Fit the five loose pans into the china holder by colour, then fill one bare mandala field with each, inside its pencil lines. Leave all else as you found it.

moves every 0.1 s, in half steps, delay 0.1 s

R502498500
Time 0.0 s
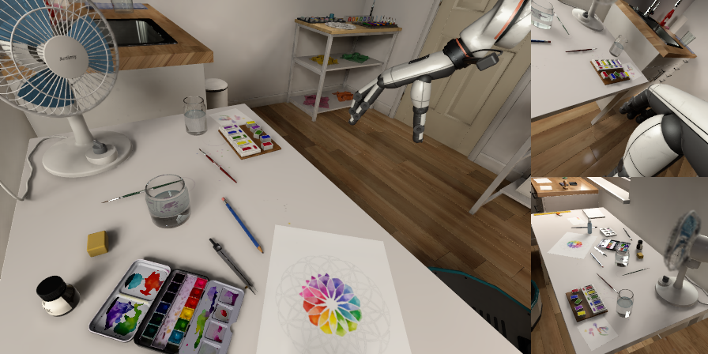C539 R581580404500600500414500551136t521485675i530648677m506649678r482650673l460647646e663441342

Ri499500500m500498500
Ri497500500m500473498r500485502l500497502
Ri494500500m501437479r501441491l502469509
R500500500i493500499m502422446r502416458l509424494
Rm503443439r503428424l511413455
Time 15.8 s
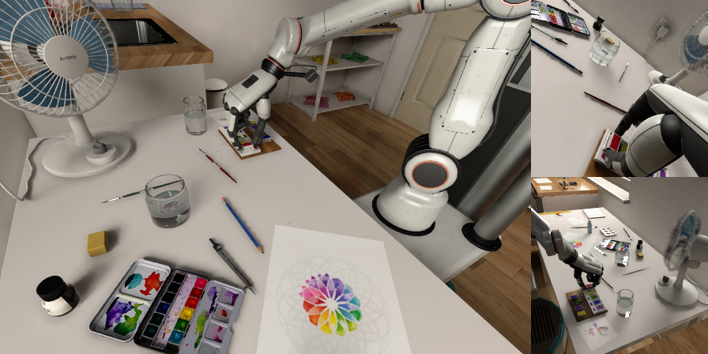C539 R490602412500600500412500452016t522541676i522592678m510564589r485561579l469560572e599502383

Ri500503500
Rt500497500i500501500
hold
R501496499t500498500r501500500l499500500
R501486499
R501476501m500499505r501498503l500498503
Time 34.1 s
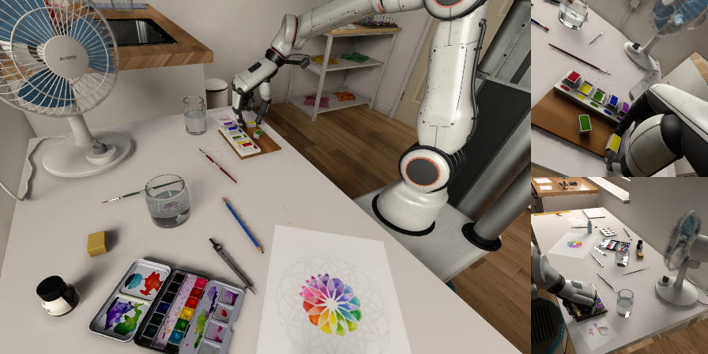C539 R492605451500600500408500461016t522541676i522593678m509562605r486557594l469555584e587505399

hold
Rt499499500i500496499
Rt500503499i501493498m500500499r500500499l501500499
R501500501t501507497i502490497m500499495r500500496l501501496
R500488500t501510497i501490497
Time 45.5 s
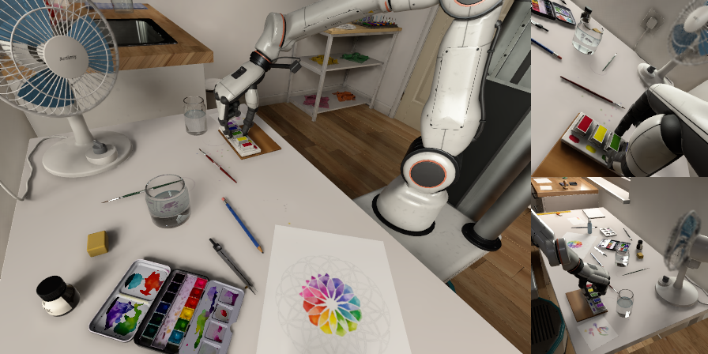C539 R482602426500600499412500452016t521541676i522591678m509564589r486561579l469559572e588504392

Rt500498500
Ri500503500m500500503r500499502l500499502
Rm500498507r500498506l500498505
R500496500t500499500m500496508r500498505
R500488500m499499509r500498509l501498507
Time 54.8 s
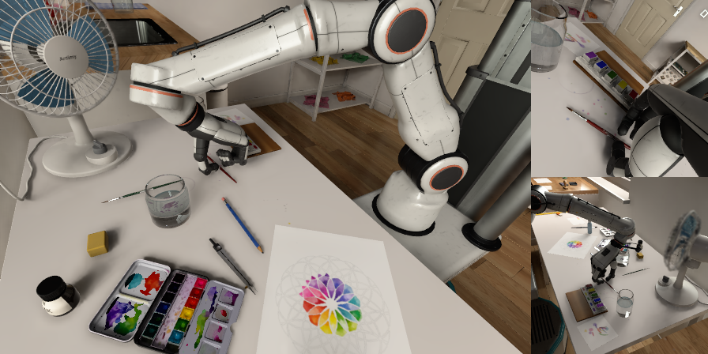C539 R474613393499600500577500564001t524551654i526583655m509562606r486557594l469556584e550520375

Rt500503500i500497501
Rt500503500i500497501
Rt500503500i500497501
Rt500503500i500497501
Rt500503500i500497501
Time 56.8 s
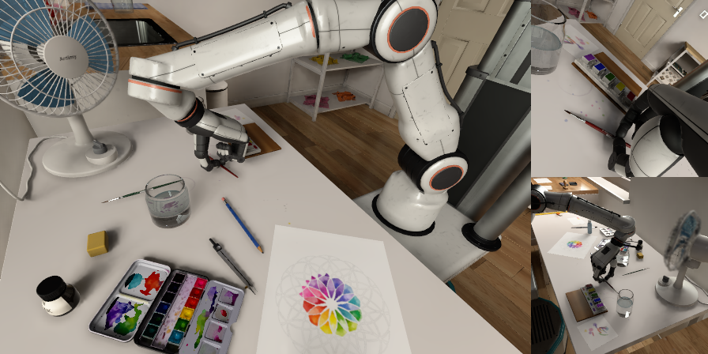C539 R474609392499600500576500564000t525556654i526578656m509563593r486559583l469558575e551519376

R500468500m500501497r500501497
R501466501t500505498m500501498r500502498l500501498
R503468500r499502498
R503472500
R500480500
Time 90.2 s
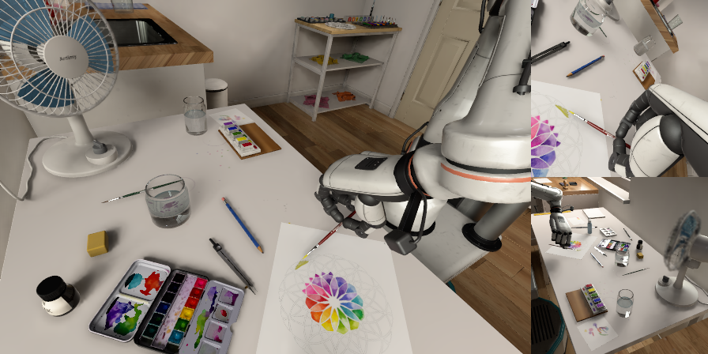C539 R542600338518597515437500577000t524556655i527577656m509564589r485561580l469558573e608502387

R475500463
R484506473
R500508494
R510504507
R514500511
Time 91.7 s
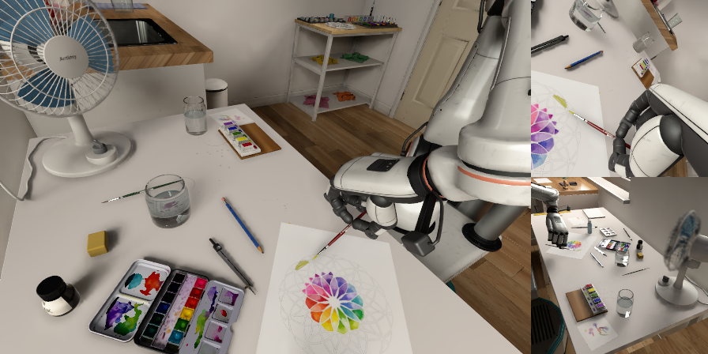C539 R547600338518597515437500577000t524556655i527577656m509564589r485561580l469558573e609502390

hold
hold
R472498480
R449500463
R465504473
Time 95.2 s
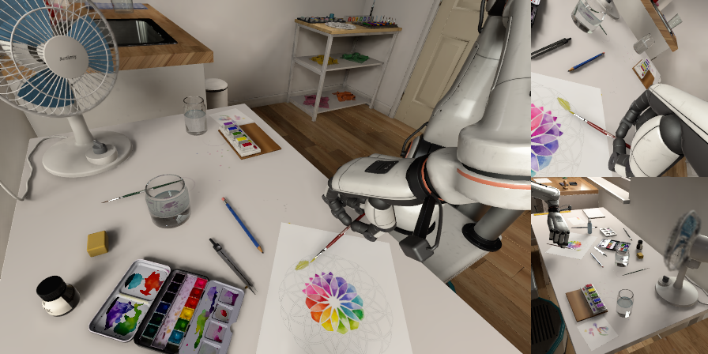C539 R545600336518597515437500577000t524556655i527577656m509564589r485561580l469558573e607502386

R482504484
R497508497
R507504507
R513500510
R514500511
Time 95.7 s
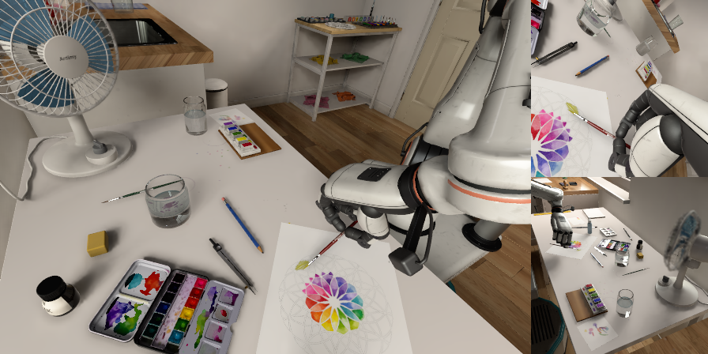C539 R543601334518597515437500577000t524556655i527577656m509564589r485561580l469558573e606502384

R513498510
R507494507
R503492503
R501492501
hold
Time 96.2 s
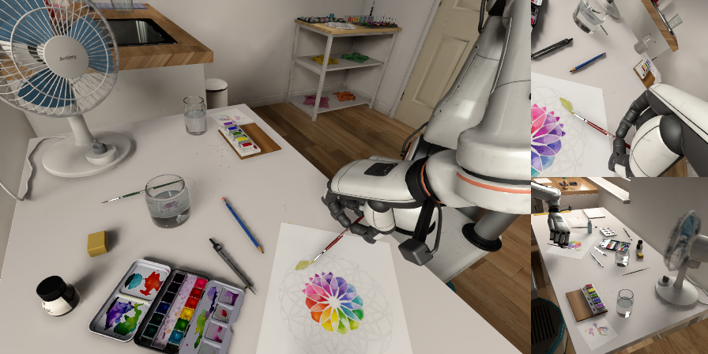C539 R545600336518597515437500577000t524556655i527577656m509564589r485561580l469558573e608502387

hold
hold
R489500492
R479502484
R486506489
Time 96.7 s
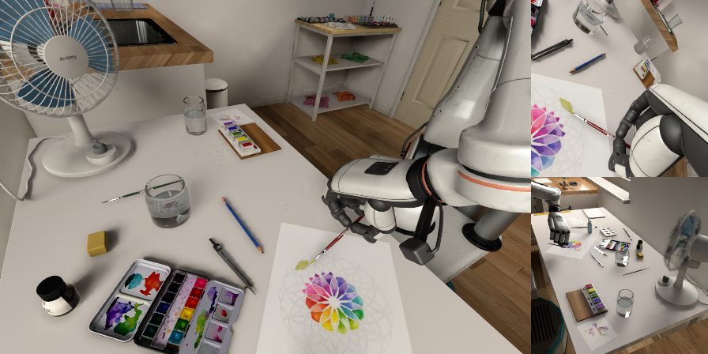C539 R544600334518597515437500577000t524556655i527577656m509564589r485561580l469558573e606502384

R500508500
R508504508
R513500510
R510494507
R504490504
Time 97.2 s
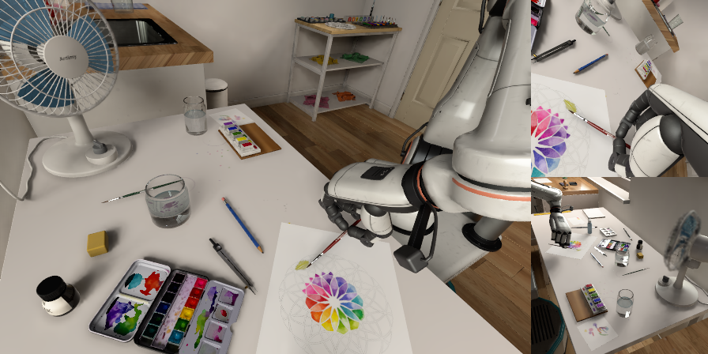C539 R545601335518597515437500577000t524556655i527577656m509564589r485561580l469558573e607502385

hold
hold
hold
R497488503
R493478504501498499500
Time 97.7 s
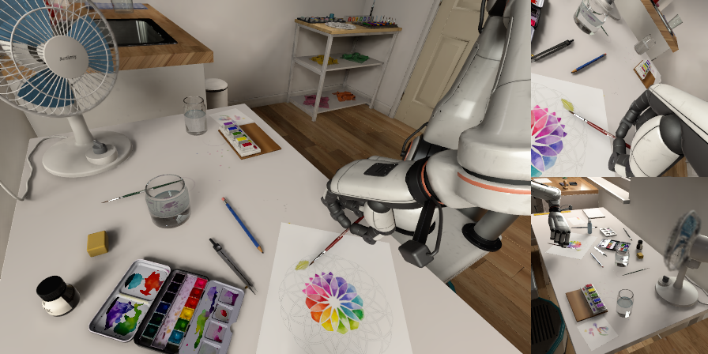C539 R545600335518597515437500577000t524556655i527577656m509564589r485561580l469558573e607502386

R484470510501498496500
R475466514503496494500
R465460518506496494500
R455456523507494493500
R439454530510492490500
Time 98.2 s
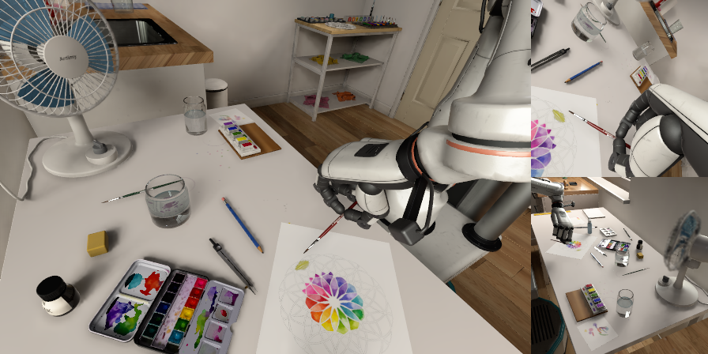C539 R538590339522596519434500575000t524556655i527577656m509564589r485561580l469558573e608502385

R428450533513490487500
R419450535516490487500
R415450537516488487500
R412452537517486486500
R412454534518486487500
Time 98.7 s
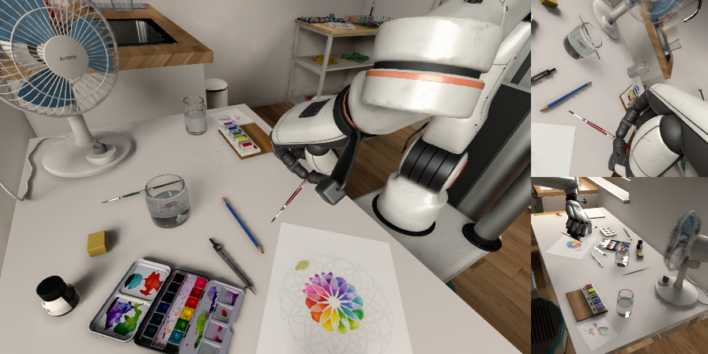C539 R518576349532589532427501569000t524556655i527577656m509564589r485561580l469558573e599502376

R408458533518486487500
R407460534520486486500
R407464531520486489500
R412468528518486490500
R417474527517486491500
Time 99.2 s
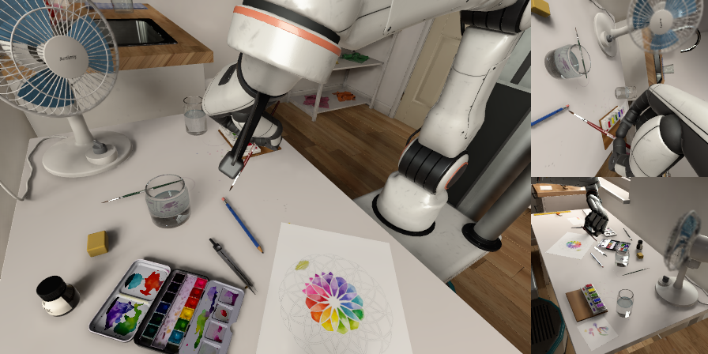C539 R493564358539577550420502560000t524556655i527577656m509564589r485561580l469558573e581506365

R419480524516488493500
R426486520514490494500
R436492518511492497500
R448496513508494497500
R456502510507494499500
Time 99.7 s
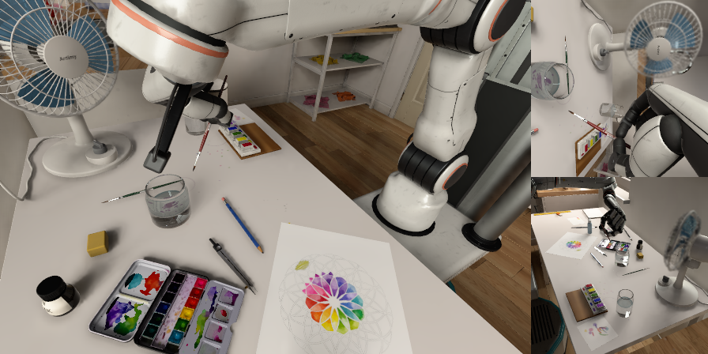C539 R473560365540567562415501553000t524556655i527577656m509564589r485561580l469558573e567513360

R466508503506494500500
R475512497503496500500
R480524492
R483536486501498501500
R484550479
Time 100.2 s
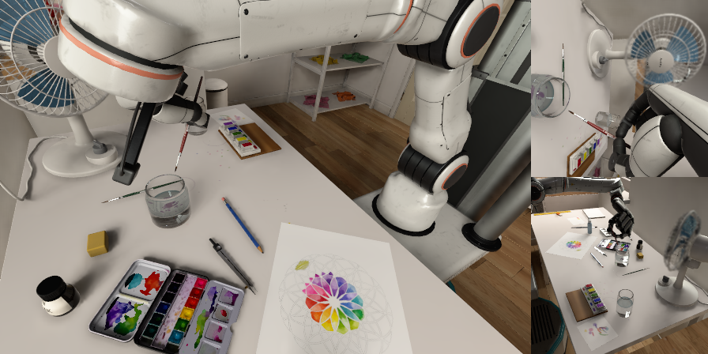C539 R465564365539564566414501551000t524556655i527577656m509564589r485561580l469558573e560517357

R483560475
R480564475
R482560476
R487546482
R494528486
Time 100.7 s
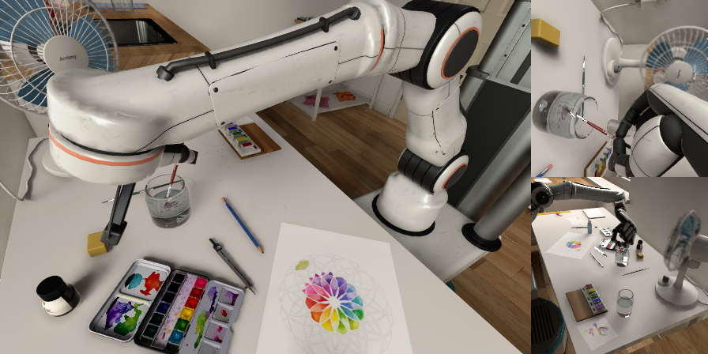C539 R459580358539564566414500551000t524556655i527577656m509564589r485561580l469558573e553523351

R511510483
R523502480
R506498497
R482498518
R482498518
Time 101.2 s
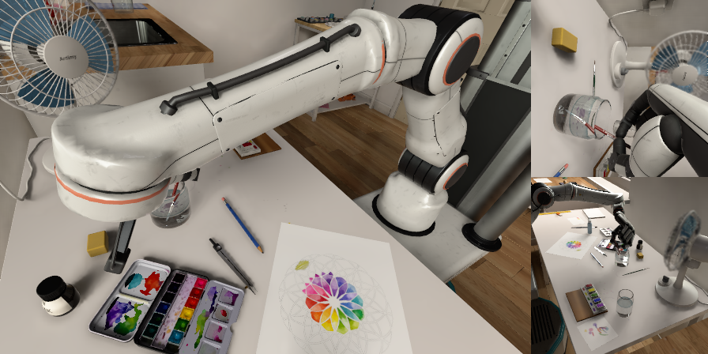C539 R460583355538564566413500550000t524556655i527577656m509564589r485561580l469558573e553524351

hold
R501498501
hold
hold
hold
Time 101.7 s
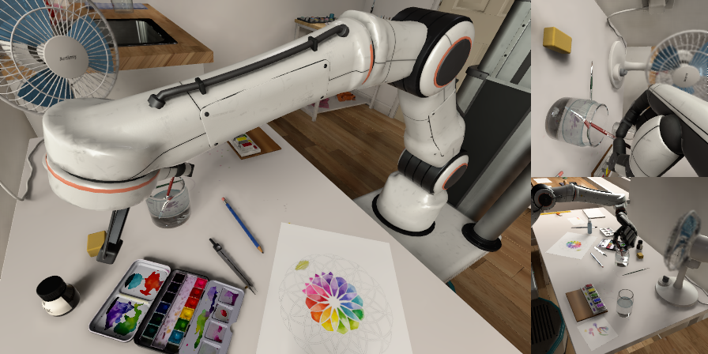C539 R458583357539564566414500550000t524556655i527577656m509564589r485561580l469558573e553524351

hold
R503498500
hold
hold
hold
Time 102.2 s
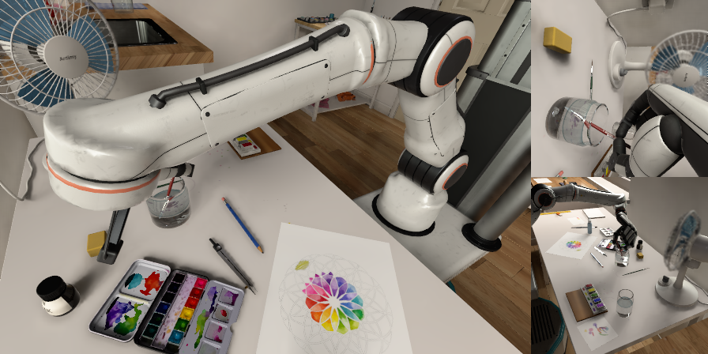C539 R459583357539564566414500550000t524556655i527577656m509564589r485561580l469558573e553524351

R506488506
R510474513
R516452521
R521434527
R525426531
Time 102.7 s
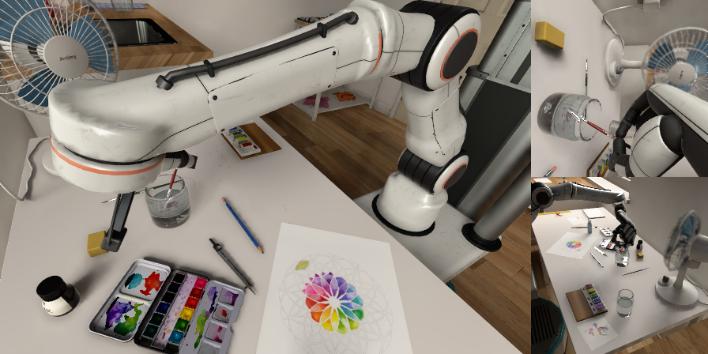C539 R461575360538564566413500550000t524556655i527577656m509564589r485561580l469558573e557520354

R523428531
R520440528501502499500
R517460523
R516474524501504499500
R518480530503506497500
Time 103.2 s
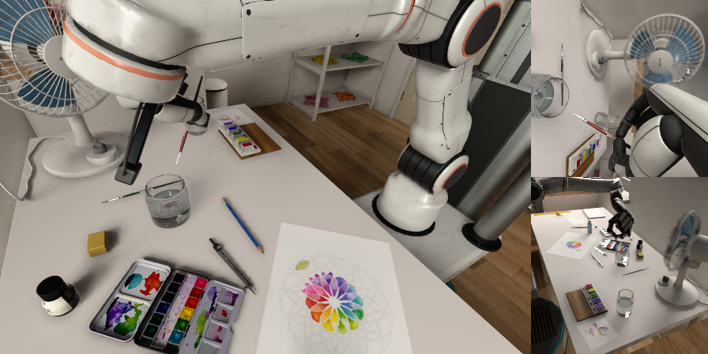C539 R467560367539564566414500551000t524556655i527577656m509564589r485561580l469558573e563515359

R521484541503508497500
R527488549504510496500
R530494561503514494500
R533498566504516493500
R535502575506518492500
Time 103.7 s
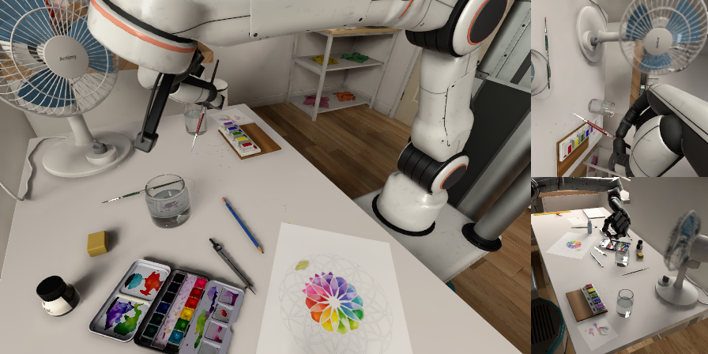C539 R474557380548561563419502559000t524556655i527577656m509564589r485561580l469558573e566512364

R537508579506520492500
R535514583507524490500
R534516582507524490500
R534522582506524489500
R533524578504522490500
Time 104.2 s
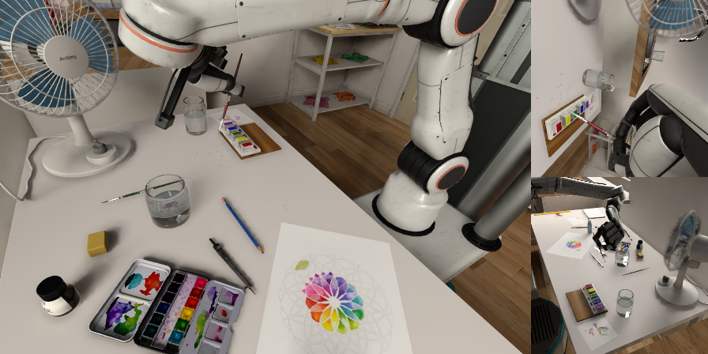C539 R484560401565554554434505575000t524556655i527577656m509564589r485561580l469558573e566511371

R528528574506518492500
R526530568504516493500
R521532558503512494500
R518532547503510494500
R516530535501508496500
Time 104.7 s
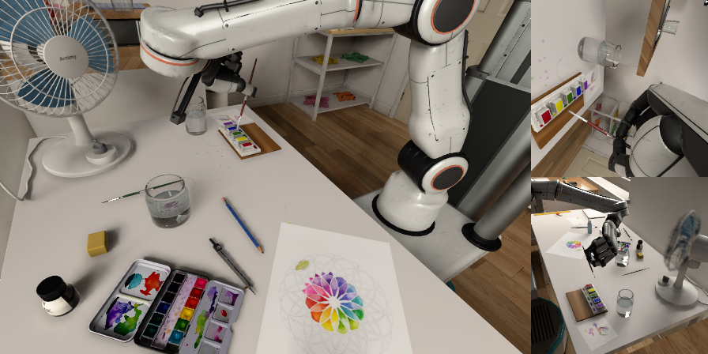C539 R492568419576547544447507584000t524556655i527577656m509564589r485561580l469558573e563512376

R511530525
R507526516501502499500
R504520507501502499500
R501510504
R501502501
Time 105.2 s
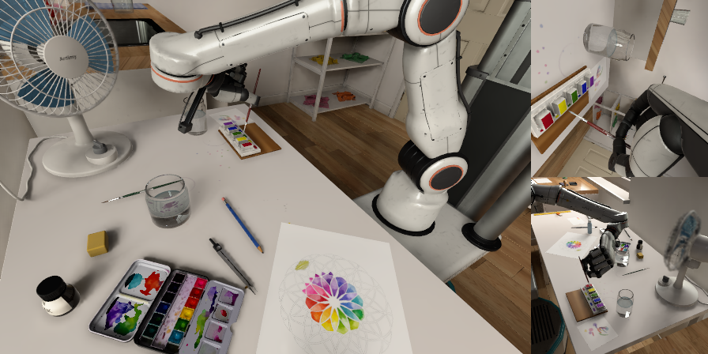C539 R494575424579545541451508587000t524556655i527577656m509564589r485561580l469558573e561513377

hold
hold
R500502497
R499506496500500503500
R500508497
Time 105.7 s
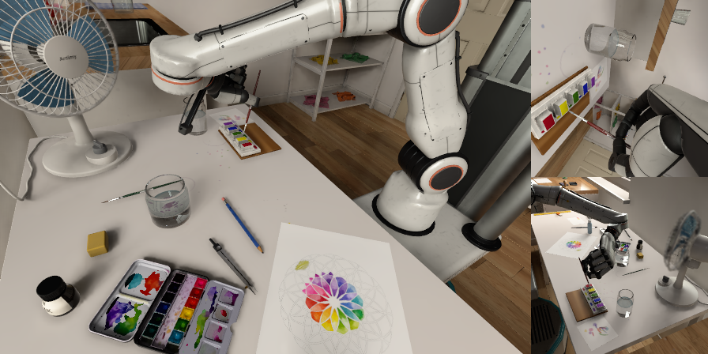C539 R494576423579545541450507587000t524556655i527577656m509564589r485561580l469558573e561513377

R503506500
R501504501
R500500503
R500500503
R500500503
